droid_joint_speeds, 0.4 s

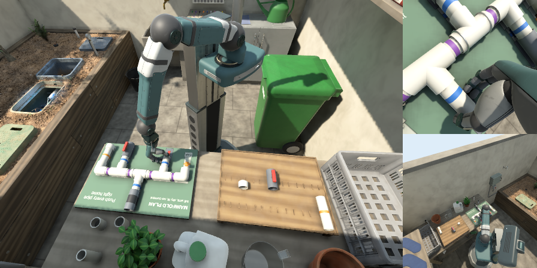R joints 89 64 94 22 43, 101 -476 930, 40 45 -80, -54 -59 -60, 39, tips 15 20 124, 24 74 125, 6 74 125. Torso joints 877. Base. Camera 584 -638 1732, -46 40 -79, 67 74 -2

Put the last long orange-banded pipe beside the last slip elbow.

[0.04, -0.09, 0.02, 0.07, -0.04, 0.59, 0.000, 0.000, 0.000, 0.000, 0.000, 0.000, 0.000, 0.000, 0.000, 0.000, 0.000, 0.000, 0.000]
